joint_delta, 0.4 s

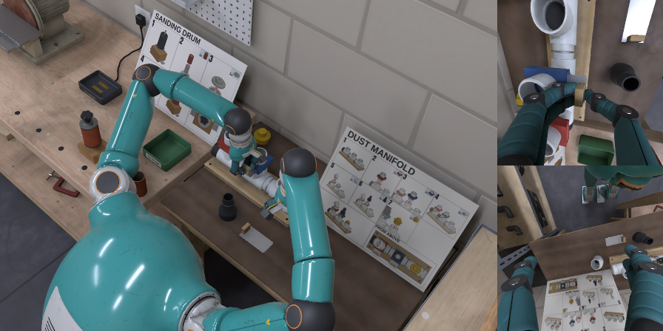R joints 9 142 65 99 -34 107 149, 317 -193 338, 0 0 -100, 0 100 0, 126, tips 0 -75 146, 12 74 147, -12 74 147. L joints 133 69 -81 117 -76 89 -93, 462 140 140, 18 4 -98, -97 -18 -19, 6, tips 0 12 144, 12 -11 145, -12 -11 146. Torso joints 386. Base. Camera -270 -711 1478, 43 49 -76, 78 -62 4

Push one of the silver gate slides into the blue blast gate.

R499501500499500500499500 L500500500500497499500506t500503500i500497500m500497500
